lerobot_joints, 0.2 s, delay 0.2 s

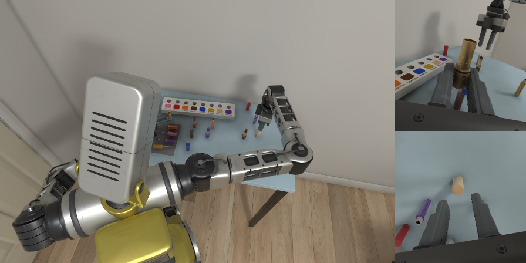R joints 84 105 -90 89 -88 85 115, 264 -611 98, -1 0 -100, -76 65 1, 30. L joints 46 7 -68 86 -61 26 -73, 393 -223 149, -2 -100 0, -100 2 0, 18. Torso joints 354. Base. Camera -216 -89 999, 50 -22 -84, -35 -94 3
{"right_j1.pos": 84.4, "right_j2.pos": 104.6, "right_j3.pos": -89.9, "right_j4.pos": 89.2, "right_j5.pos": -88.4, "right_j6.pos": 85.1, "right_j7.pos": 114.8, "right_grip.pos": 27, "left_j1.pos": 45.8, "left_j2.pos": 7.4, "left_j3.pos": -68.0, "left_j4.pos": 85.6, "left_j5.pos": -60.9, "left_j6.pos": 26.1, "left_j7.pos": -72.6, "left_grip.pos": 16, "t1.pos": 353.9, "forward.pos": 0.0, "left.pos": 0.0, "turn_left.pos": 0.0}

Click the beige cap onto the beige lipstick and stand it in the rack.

{"right_j1.pos": 82.8, "right_j2.pos": 104.3, "right_j3.pos": -92.5, "right_j4.pos": 88.1, "right_j5.pos": -88.0, "right_j6.pos": 80.6, "right_j7.pos": 115.0, "right_grip.pos": 27, "left_j1.pos": 45.8, "left_j2.pos": 7.4, "left_j3.pos": -67.9, "left_j4.pos": 85.5, "left_j5.pos": -60.9, "left_j6.pos": 26.1, "left_j7.pos": -72.6, "left_grip.pos": 0, "t1.pos": 353.9, "forward.pos": 0.0, "left.pos": -0.1, "turn_left.pos": 0.0}
